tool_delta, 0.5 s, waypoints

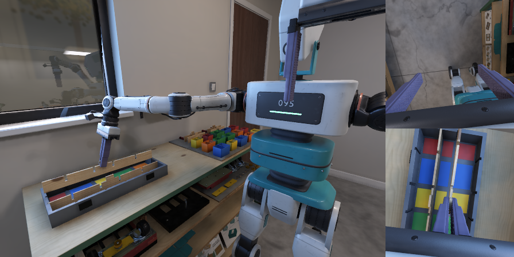R -389 335 695, -21 96 -20, -71 0 71, 5. L 235 30 299, 0 100 0, -73 0 69, 128. Base. Camera 443, 0 26 97, 100 2 0

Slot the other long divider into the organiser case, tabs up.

R495500509500500500495 L500500500 B500500500
